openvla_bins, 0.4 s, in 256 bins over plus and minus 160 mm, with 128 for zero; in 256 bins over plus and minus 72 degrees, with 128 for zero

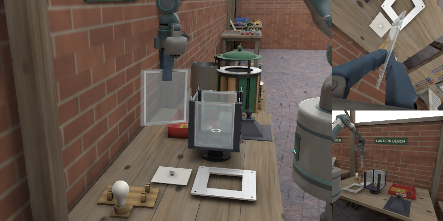R 2 -115 1265, -3 96 28, 28 28 -92, 3. Base. Camera 684, -1 -96 -29

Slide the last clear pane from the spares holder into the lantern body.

184 75 160 127 105 122 0 128 128 128
